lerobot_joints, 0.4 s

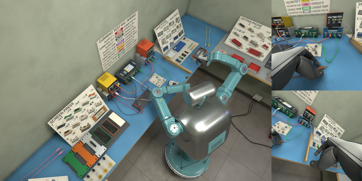R joints 152 73 -83 123 -83 99 -125, 469 -309 223, 0 4 -100, 100 -7 -1, 11, tips 15 29 124, 15 65 125, 6 44 74. L joints 116 -8 -98 102 -133 103 -14, 544 -113 21, 44 -43 -79, -70 -71 0, 11, tips 15 -28 124, 16 -66 125, 6 -43 74. Torso joints 93. Base. Camera -104 716 1474, 45 -29 -85, -55 -83 -1
{"right_j1.pos": 151.7, "right_j2.pos": 72.7, "right_j3.pos": -83.4, "right_j4.pos": 122.9, "right_j5.pos": -83.5, "right_j6.pos": 98.6, "right_j7.pos": -124.9, "right_grip.pos": 11, "right_thumb_x.pos": 15.0, "right_thumb_y.pos": 28.7, "right_thumb_z.pos": 124.3, "right_index_x.pos": 15.0, "right_index_y.pos": 65.3, "right_index_z.pos": 125.3, "right_middle_x.pos": 6.2, "right_middle_y.pos": 43.6, "right_middle_z.pos": 74.3, "left_j1.pos": 115.8, "left_j2.pos": -7.5, "left_j3.pos": -97.8, "left_j4.pos": 102.4, "left_j5.pos": -132.8, "left_j6.pos": 103.4, "left_j7.pos": -13.7, "left_grip.pos": 12, "left_thumb_x.pos": 14.9, "left_thumb_y.pos": -28.3, "left_thumb_z.pos": 124.2, "left_index_x.pos": 15.6, "left_index_y.pos": -65.5, "left_index_z.pos": 125.1, "left_middle_x.pos": 6.4, "left_middle_y.pos": -43.3, "left_middle_z.pos": 74.4, "t1.pos": 93.0, "forward.pos": 0.0, "left.pos": 0.0, "turn_left.pos": 0.0}

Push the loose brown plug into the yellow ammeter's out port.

{"right_j1.pos": 151.7, "right_j2.pos": 72.7, "right_j3.pos": -83.5, "right_j4.pos": 122.8, "right_j5.pos": -83.5, "right_j6.pos": 98.5, "right_j7.pos": -124.9, "right_grip.pos": 11, "right_thumb_x.pos": 15.2, "right_thumb_y.pos": 28.7, "right_thumb_z.pos": 124.4, "right_index_x.pos": 14.8, "right_index_y.pos": 65.0, "right_index_z.pos": 125.2, "right_middle_x.pos": 6.6, "right_middle_y.pos": 43.8, "right_middle_z.pos": 74.4, "left_j1.pos": 113.3, "left_j2.pos": -7.7, "left_j3.pos": -97.6, "left_j4.pos": 101.7, "left_j5.pos": -135.4, "left_j6.pos": 103.9, "left_j7.pos": -14.5, "left_grip.pos": 11, "left_thumb_x.pos": 14.9, "left_thumb_y.pos": -28.4, "left_thumb_z.pos": 123.8, "left_index_x.pos": 14.6, "left_index_y.pos": -66.5, "left_index_z.pos": 125.1, "left_middle_x.pos": 6.7, "left_middle_y.pos": -43.4, "left_middle_z.pos": 73.8, "t1.pos": 92.9, "forward.pos": -0.1, "left.pos": 0.0, "turn_left.pos": 0.0}
